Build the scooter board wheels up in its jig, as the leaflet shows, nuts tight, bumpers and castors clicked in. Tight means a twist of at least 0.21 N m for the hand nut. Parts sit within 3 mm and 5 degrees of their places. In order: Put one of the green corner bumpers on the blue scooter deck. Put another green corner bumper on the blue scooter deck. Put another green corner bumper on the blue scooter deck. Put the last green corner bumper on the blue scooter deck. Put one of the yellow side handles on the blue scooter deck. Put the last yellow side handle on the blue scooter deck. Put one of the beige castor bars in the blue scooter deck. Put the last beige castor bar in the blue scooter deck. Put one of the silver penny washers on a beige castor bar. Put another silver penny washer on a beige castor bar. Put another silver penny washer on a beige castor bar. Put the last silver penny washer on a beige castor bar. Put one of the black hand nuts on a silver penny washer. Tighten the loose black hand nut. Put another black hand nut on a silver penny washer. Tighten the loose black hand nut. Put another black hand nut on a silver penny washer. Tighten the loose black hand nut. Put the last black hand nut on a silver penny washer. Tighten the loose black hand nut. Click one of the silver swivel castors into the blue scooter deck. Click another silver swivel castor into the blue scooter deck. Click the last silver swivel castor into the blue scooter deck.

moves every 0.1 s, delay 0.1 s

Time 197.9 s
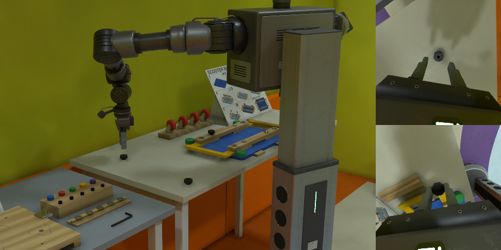C517 R621666850500600500574500433029e671563859 L441673754500600500475500597050e438566706

R467493467500452500500e459501511
R467495465500452500500e454502510
R464497463500453500500e446503509
R463499460500455500500e441506507
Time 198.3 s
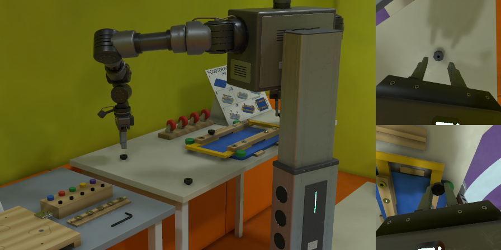C517 R608664836500600500600500493029e653563863 L441673754500600500475500597050e438566706

R464503462500463500500e441509504
R468507466500474500500e446512500 L500500500
R477512475499486500500e459513496
R486515485e477515496
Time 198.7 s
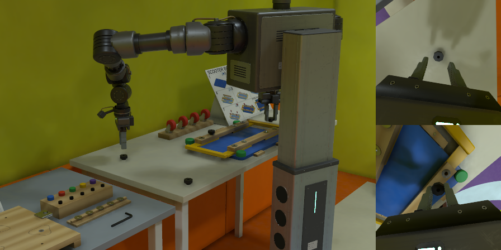C517 R595667823500600500595500532029e632568862 L441673754500600500474500597050e438566706

R494514493500499501500e490513497
R498509498
R500504500
R500501500500500500500
